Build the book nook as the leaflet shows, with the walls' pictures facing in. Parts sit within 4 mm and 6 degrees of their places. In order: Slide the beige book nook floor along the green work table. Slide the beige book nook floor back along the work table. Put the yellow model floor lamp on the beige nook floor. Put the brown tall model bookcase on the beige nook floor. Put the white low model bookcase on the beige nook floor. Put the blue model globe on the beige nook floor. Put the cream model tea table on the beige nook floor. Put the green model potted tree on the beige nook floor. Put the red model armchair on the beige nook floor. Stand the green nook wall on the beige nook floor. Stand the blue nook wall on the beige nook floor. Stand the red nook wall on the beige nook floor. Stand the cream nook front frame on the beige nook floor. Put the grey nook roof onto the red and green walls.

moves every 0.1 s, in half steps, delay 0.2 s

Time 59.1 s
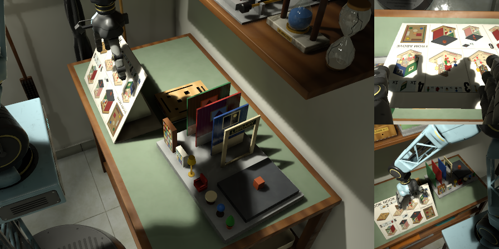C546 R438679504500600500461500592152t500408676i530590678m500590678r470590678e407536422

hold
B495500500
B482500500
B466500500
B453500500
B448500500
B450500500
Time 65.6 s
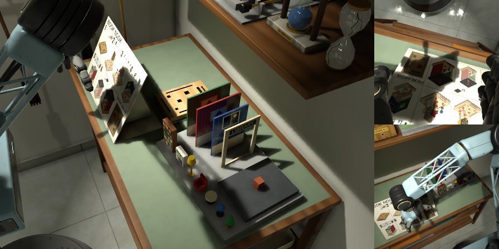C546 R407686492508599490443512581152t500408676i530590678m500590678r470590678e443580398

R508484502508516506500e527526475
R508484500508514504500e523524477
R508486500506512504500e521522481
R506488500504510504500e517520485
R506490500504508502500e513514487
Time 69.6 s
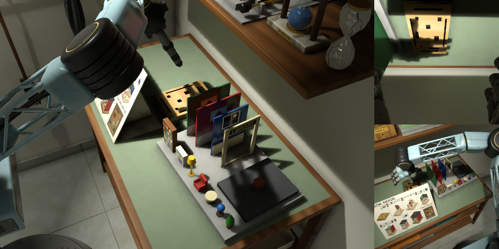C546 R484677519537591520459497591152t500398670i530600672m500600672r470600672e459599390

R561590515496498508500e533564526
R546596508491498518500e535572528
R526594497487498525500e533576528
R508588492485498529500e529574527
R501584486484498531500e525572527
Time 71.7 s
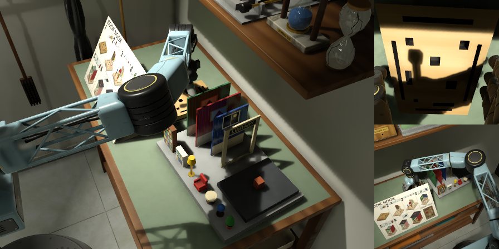C546 R499736520506600504457499590152t500404674i530593677m500592677r470592677e476641405

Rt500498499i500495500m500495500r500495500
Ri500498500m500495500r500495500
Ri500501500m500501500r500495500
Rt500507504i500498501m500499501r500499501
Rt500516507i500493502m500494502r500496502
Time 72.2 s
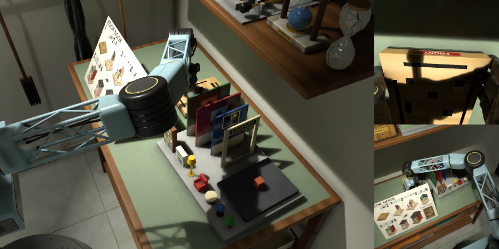C546 R499739520506600504457499590152t500403673i530586678m500585678r470584678e476643406

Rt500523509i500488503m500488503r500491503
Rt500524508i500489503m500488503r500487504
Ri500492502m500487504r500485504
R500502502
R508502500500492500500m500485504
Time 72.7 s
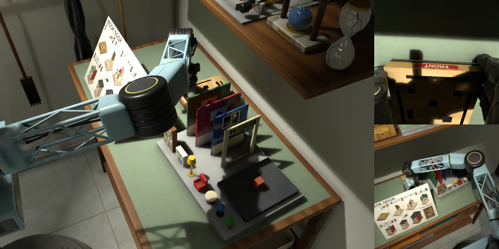C546 R499738519506600503457499590152t500408676i530575681m500585678r470585678e476643405

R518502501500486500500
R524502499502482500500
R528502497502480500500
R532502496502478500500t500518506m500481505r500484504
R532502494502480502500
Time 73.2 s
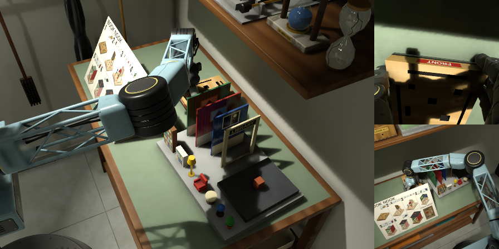C546 R501738519506600504449500586152t500410677i530573682m500588677r470585678e476643406

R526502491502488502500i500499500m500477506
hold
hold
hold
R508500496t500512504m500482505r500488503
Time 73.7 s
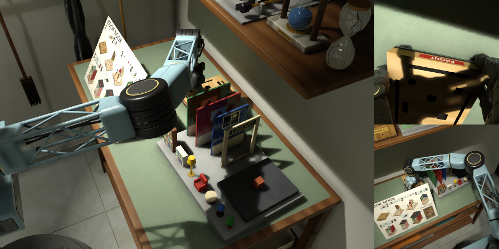C546 R505738519506600504440500580152t500410677i530573682m500590677r470585678e477644405

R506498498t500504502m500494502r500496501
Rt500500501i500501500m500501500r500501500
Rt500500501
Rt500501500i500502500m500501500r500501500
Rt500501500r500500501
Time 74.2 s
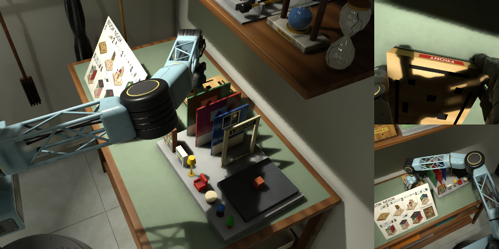C546 R506738518505600504439500580152t500407676i530573682m500592676r470586678e477645405

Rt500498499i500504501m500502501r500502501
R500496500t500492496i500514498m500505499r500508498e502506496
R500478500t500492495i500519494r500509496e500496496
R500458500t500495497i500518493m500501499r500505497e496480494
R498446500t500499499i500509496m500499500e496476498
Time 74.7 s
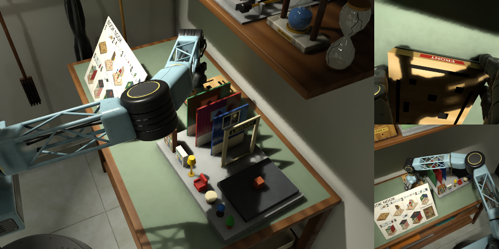C546 R506738518505600505440499580152t500404674i530583681m500596676r470592677e477645404

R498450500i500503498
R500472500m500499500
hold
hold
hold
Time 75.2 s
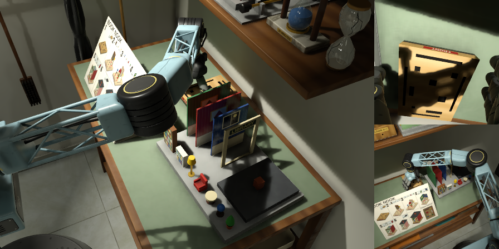C546 R506727518505600505440499580152t500402673i530595676m500596675r470596675e476640403

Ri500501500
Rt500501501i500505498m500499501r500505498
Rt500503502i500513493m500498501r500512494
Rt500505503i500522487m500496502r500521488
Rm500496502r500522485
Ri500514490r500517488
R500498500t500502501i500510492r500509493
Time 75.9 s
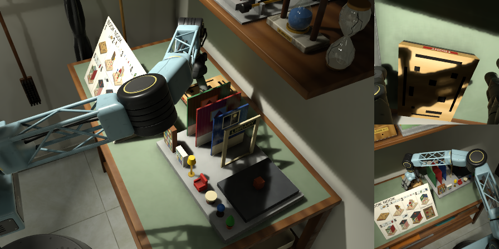C546 R506727518505600505440499580152t500404674i530608669m500594676r470607669e476640404

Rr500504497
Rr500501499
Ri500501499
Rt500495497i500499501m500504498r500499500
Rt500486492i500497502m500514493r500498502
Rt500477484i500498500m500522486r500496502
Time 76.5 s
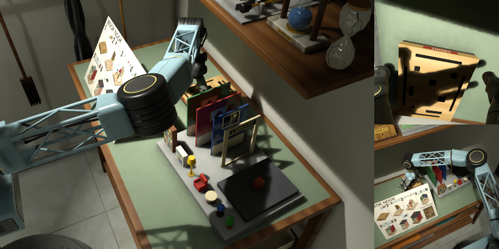C546 R506727518505600505440499580152t500407676i530625657m500591678r470624657e476640404

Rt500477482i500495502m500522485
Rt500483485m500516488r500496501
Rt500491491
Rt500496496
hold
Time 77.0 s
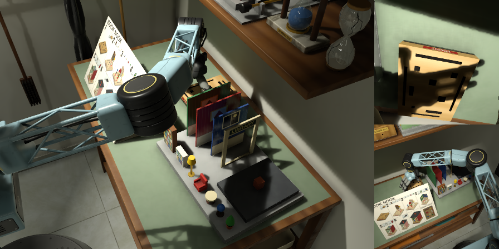C546 R506727518505600505440499580152t500384660i530619660m500615663r470619660e476640404

R502500502t500501501i500498501m500498501r500498501
R516500509500504500500t500505505i500494503m500494503r500494503
R529498517500508500500t500508508i500491506m500491506r500491506
R537496522500510500500t500511509i500489507m500489507r500489507
R539496524500510500500t500512510i500489508m500489508r500489508e496516536
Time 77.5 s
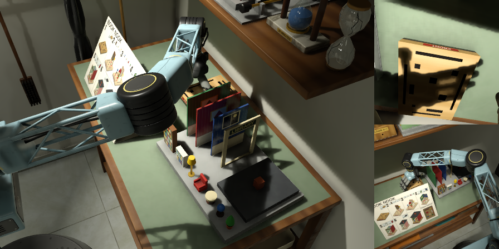C546 R508727520505600505441499581152t500383658i530614662m500614662r470613663e476640405

R539498524500510498500t500505503i500499500m500499500r500499500e494514534
R539500522500512498500t500509506i500497502m500497502r500497502e494514534
R537496522500512498500t500502502i500498502m500498502e492510536
R535496520500510498500t500500501i500499500m500499500r500501500e492510534
R521498513t500508504i500494503m500494503r500495503
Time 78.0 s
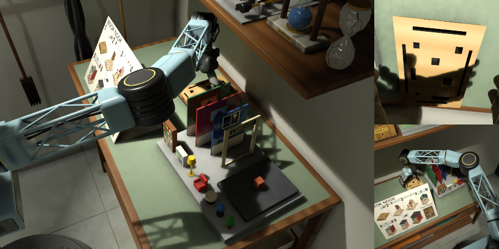C546 R518726526505600504450499586152t500395668i530605668m500605668r470604669e475644414

Rt500502501i500497502m500498502r500499501
R500500500t500505503i500500501m500500501
Rt500508504i500498501m500498501r500498501
Rt500498499i500500501m500499500r500499501
hold
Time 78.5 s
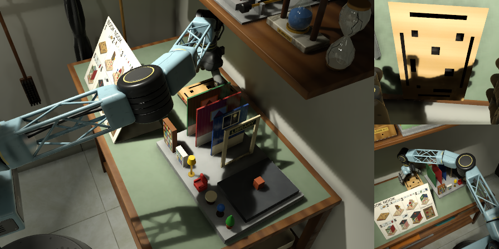C546 R522726528506600504452499588152t500399671i530602671m500602671r470602671e473645419

R500502500t500497498m500501500
R500514500500502500500t500503502i500496502m500498502r500497502
R500530500t500503502i500492504r500495503
R500540498m500495503r500495503
R498542500t500503502i500495503m500495503r500495503
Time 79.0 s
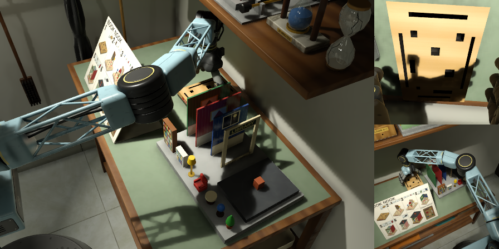C546 R522728528506600504453499588152t500400671i530600673m500600672r470600672e474646419

R498540500t500504502i500496502m500495503r500496502e504524498
R500536500t500504502i500496502m500496502r500496502e504524500
R502522498t500504502i500496502m500496502r500496502
Rm500496502r500497502
Rt500502502i500496501r500497502
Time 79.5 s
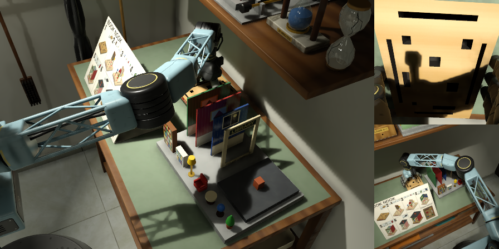C546 R522738528506600504453499588152t500404674i530592677m500594676r470593676e474651419

Rt500503501i500494500m500497501r500496501
Rt500505501m500495500r500496500
Rt500501500i500501500m500494500r500495500
Rt500499500m500494500r500501500
Rt500509504i500493502m500497502r500497502
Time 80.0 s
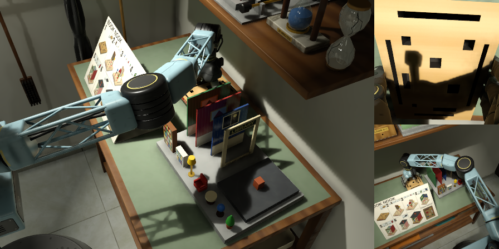C546 R522739528506600504453499588152t500407675i530587677m500588678r470588678e474651419

Rt500520507i500488503m500494503r500492503
Rt500527508i500486503m500490504r500487504
R496500498m500488504
R484500491500496502500i500487503
R469500482500492502500
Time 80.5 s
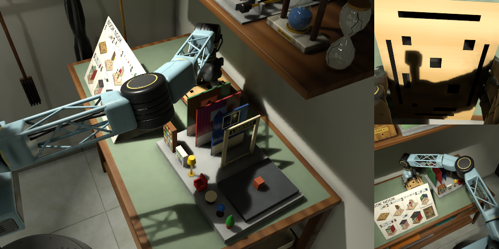C546 R522739528507600504453500588152t500410676i530586678m500587678r470587679e474651419

R457500474500490502500t500522506i500486504m500487504
R451500472502488502500e510488452
R451500470500486502500e510492454
R451500470500486502500e508490456
R451500472500488502500e506488458
